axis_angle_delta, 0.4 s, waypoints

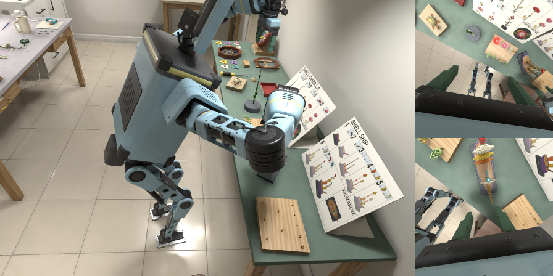R 371 -326 225, 2 1 -100, 63 -78 0, 50. L 503 81 443, 0 0 -100, 0 -100 0, 110. Base. Camera -170 -936 890, 30 69 -66, 94 -33 8

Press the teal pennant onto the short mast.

right position: -1.1 -0.4 0.2; rotation: -0.15 0.99 -0.03 0.4
left position: 0.1 0.0 0.0
base: 0.0 0.0 0.0
